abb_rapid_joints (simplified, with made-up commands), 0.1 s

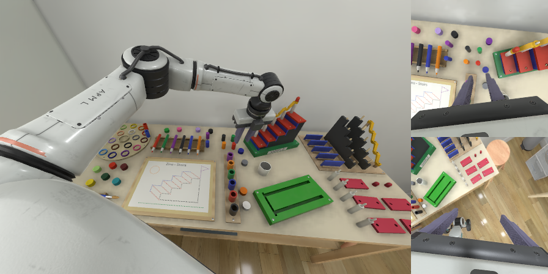R joints 14 109 21 113 -64 105 -137, 328 -415 1105, 16 -3 -99, -25 -97 -1, 128. L joints 100 13 -108 71 91 -80 97, 586 104 869, 18 16 -97, 64 -77 -1, 38. Torso joints 301. Base. Head 29 43. Camera 143 39 1276, 64 35 -68, 48 -88 0
T_ROB_R: MoveAbsJ [13.7,109.0,20.9,112.8,-63.6,105.4,-136.6], v10, fine, tool0;
T_ROB_R: g_MoveTo 128.0;
T_ROB_L: MoveAbsJ [100.3,13.1,-108.4,70.9,91.0,-80.2,96.9], v10, fine, tool0;
T_ROB_L: g_MoveTo 37.9;
Set_torso [301.4];
Set_base [0.0,0.0,0.0];
Set_head [28.6,43.2];

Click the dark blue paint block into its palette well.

T_ROB_R: MoveAbsJ [14.1,109.9,20.2,112.4,-63.8,105.1,-137.0], v50, fine, tool0;
T_ROB_L: MoveAbsJ [96.4,7.6,-110.2,60.7,88.8,-78.5,98.4], v500, fine, tool0;
Set_base [-0.1,0.0,0.0];
Set_head [28.5,43.2];
